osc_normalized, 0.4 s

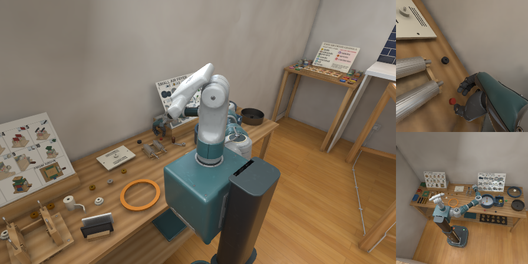R 700 -293 46, 6 -13 -99, 94 34 1, 27, tips 15 26 124, 24 68 126, 6 68 125, -10 41 66, -21 39 60. Base. Camera -228 352 815, 57 -61 -55, -71 -70 5

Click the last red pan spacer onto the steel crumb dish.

[-0.021, -0.015, -0.140, -0.011, -0.004, -0.014, 0.43, 0.000, 0.000, 0.000, 0.000, 0.000, 0.000, 0.000, 0.000, 0.000, 0.000, 0.000, 0.000, 0.000, 0.000, 0.000, 0.000, 0.000, 0.000]
